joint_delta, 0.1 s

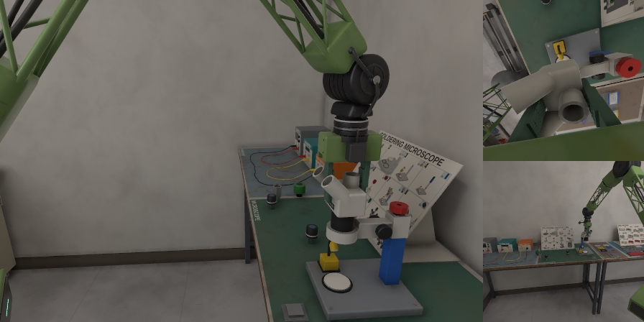R joints 10 32 104 0 45 -72, 807 -134 229, 1 1 -100, 88 -48 0, 58. Torso joints 641. Base. Camera 307 -531 498, 51 81 -29, 84 -54 -2

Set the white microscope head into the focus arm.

R500506506500488500486
